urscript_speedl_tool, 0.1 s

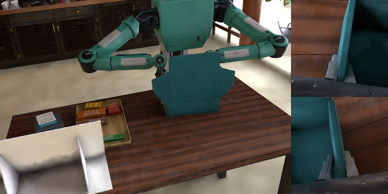R 53 714 1248, 7 86 -51, -100 4 -9, 22. L 301 722 1272, 4 88 -47, -100 0 -9, 9. Base. Camera 749, -3 48 88, 100 7 0

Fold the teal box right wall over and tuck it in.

speedl(in_tool([-0.001, 0.011, 0.000, 0.00, 0.00, 0.00]), a=5) # right
rq_move(224) # right
speedl(in_tool([0.000, 0.000, 0.000, 0.00, 0.00, 0.00]), a=5) # left
rq_move(255) # left
set_base([0.000, 0.000, 0.00])
